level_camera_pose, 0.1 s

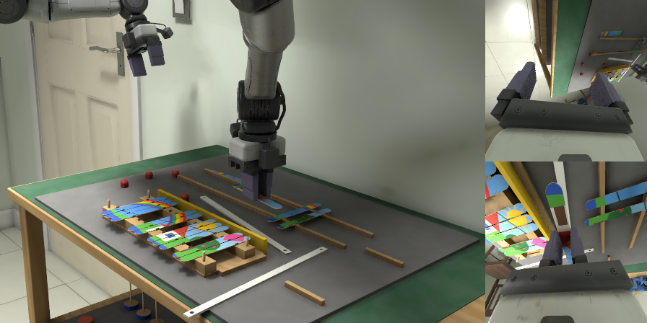R 32 399 1120, 0 100 0, 84 0 55, 17. L -250 256 1705, 26 92 -31, 58 -40 -71, 94. Base. Camera 492, 0 29 96, 100 -1 0
R508600530500600500584500555017 L437564676526592469558460429094 B500500500

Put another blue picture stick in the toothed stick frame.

R500600528500600500560500580015
